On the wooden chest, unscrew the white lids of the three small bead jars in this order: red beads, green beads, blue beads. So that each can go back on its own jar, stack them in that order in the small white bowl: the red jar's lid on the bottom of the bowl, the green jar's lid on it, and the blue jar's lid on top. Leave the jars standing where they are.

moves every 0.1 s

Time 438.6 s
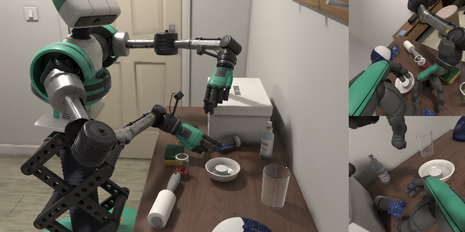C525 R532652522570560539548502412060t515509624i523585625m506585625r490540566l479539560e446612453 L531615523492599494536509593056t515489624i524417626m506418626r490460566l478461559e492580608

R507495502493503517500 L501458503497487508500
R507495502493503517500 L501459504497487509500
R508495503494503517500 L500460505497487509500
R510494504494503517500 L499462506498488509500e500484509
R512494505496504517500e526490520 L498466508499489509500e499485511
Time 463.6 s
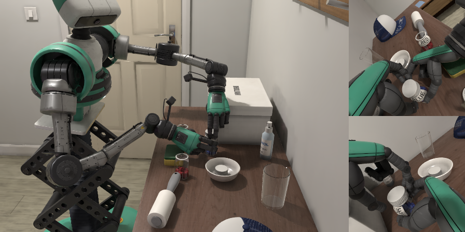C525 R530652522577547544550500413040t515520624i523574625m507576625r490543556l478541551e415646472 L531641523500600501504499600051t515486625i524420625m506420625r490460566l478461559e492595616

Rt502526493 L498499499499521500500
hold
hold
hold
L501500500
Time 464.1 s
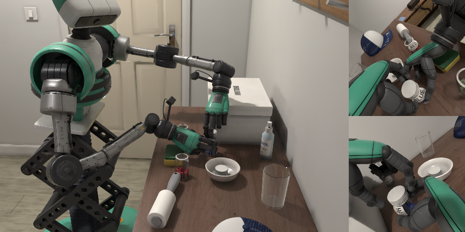C525 R530652522577547544550500413040t515520624i523574625m506576625r490543556l478541551e415646472 L531640523500600500531500595051t515486625i524420625m506420625r490460566l478461559e491595611

Rt502525494 Lm500501500
R501500500 Lt500497500i500501500
R503500501 L499500501t500490499i499505500m500505499r500500498l500500499
Rt502524494m500486496 Lt500495500i500505500m500505500r499500500l501500500
R502500501 Lt500496500i500505500m500505500r500500501
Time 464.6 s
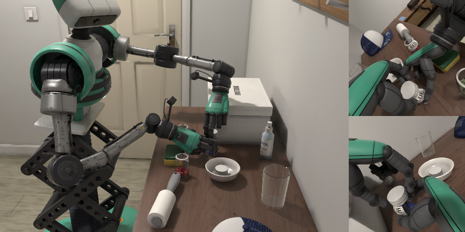C525 R530652523576547544550500413040t515520624i523574625m506576625r490543556l478541551e415646473 L531640523500600500531500595040t515480624i523424625m506424625r490460565l479461559e491595611

Lt500497500i500505500m500504500r500500501l500500501
Rt501523494i499490498 Li500505500m500505500
Lt500499500i500501500m500501500
Lt501485497i499505499m500507498r500500498l500500498
Lt502472491i499512497m500513495r500500497l501500497
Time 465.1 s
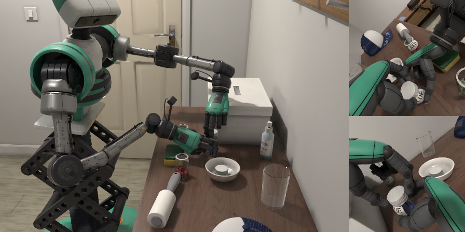C525 R531652523577547544550500413040t515520624i523574625m507576625r490543556l478541551e415647473 L531641523500600500531500595036t515479625i524428625m506427626r490460566l478461560e491595611

Lt503469489i499514496m500515494r500500497
L500499500500488500500t501479494i499510498m500512496r500500497l501499497
L500499500500468500500t501483495i498508498m500510496r500500497e503495531
Rt501524494i499489498 L500499501500453500500t500490498i499504499m500507498r500500497l501499498
L500499501499450500500t501492498i499503499m500505498r500500497l500500498
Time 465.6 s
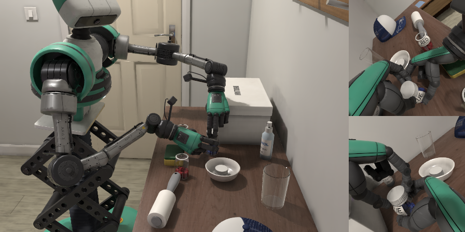C525 R531652523576547544550500413040t515520624i524574625m507576625r490543556l478541551e415646473 L531641523500600501495499600033t515476624i524429625m506427625r490460561l479460555e492593620

L500499500499451500500t501489497i499505499m500507498l500500498
L500499500499451500500t502484496i499507499m499509498r500499497l500500498
L500499500500450500500t502478494i499510498m499512496l500499498
L500499500500448500500t503475492i498512497m499514495
L500499500500444500500t502474492i498514497m500516495r500499499l500499499
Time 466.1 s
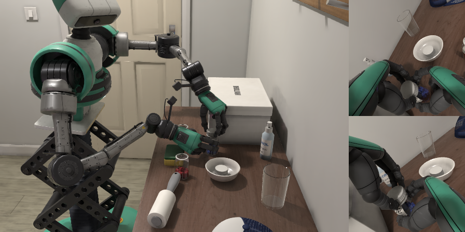C525 R531652523576547544550500414040t515520624i524574625m507576625r490543556l478541551e415646473 L531640523500600500422500562032t516475624i524429625m506427625r490459557l478459552e493587622

L500499499500440500500t502476493l500499499
L501499499500439500500t501479494i498512497m500514496r500499499
L500499499500439500500t501480495i498510498m500512497r499499499e490500444
Rt503524494i498490498 L500499500501439500500t501483496i499508498m500509497
L499499500501450500500t501491498i500504499m500505499
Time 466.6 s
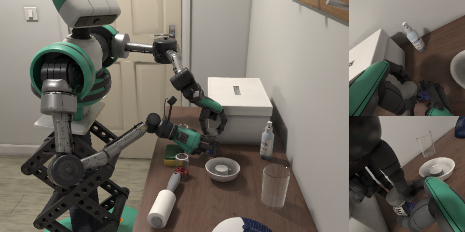C525 R531652523576547544550500413040t514519624i524574625m507576625r490543556l478541551e415646473 L532640523500600499406500465032t515477624i524430625m506428625r490458556l478458551e489587598

L498499500501472500500t500499500i500501500m500501500r501500500
Lt500500499i500499500m500499500
Lt500501500i500498500m500498500
Lt500501500i500498500m500498500
Lt500502500i499498500m500497500
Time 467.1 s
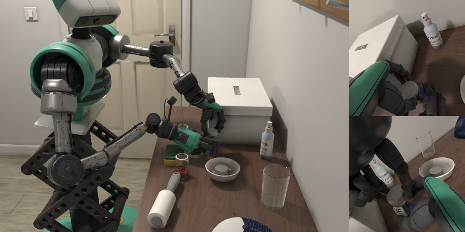C525 R531652523577547544550500413040t515519624i523574625m507575625r490543556l478541551e415646473 L531640523501600500418501443038t516479624i524427625m506426625r491458556l478458551e486588590

L499500500t499506500i499494500m500495500r499501502l500501501
Rt503525494m499486496 Lm500497500r499502506l501502505
Lt499503500i500497500l500501504
Ll501502504
L501500500500510500500r500500502l501502503
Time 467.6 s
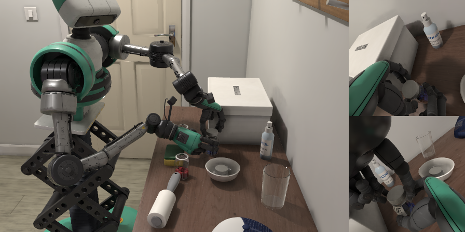C525 R531652523577547544550500413040t516519624i523574625m506575625r490543556l478541551e415646473 L531640523500600500418501443047t515485624i524422625m506422626r490460562l478460555e486588591

L501500500500532500500r500500502l501501503e513495533
L501500501500551500500r500500502
L500500502500559500500r500500502
L500499501500560500500r500500502l500500501e509498555
L499499500500561500500l500500501
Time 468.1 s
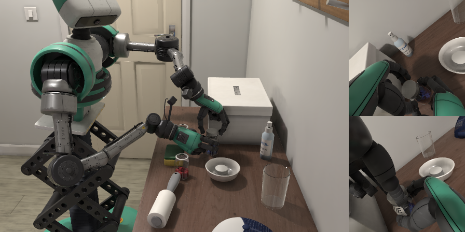C525 R531652523577547544550500413040t516519624i523574625m506575625r490543556l478541551e415647473 L531640523500600501402500517047t515485624i524422625m506422626r490460565l479461559e492587612

L499499500499559500500l500500501
L499500500499556501500e500503530
L500500500499552501500
L501498500499550500500
L501499499499549500500
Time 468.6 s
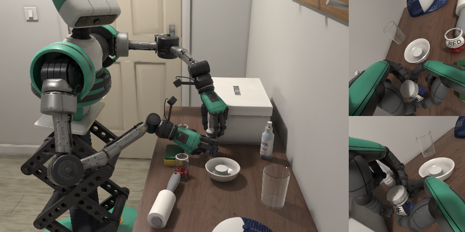C525 R531652523577547544550500413040t516519624i523574625m506575625r490543556l478541551e415646473 L531640523500600501456499590047t515485624i524422625m506422626r490460566l479461559e493589624

L501499499499549500500t500499500i500501500m500501500
L500500499499551501500
L500500500499546501500
Rt501525494 L499499499499529500500
hold
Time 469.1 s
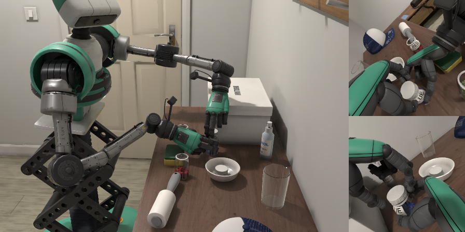C525 R531652523577547544550500413040t516519624i523574625m506575625r490543556l478541551e415646473 L531640523500600500529500596046t515484624i524423625m506423626r490460566l479461559e492595612

hold
Lt500496500i500504500m500504500
Lt500495500i500505500m500505500
Li500505500m500505500
Lt500496500i500505500m500504500
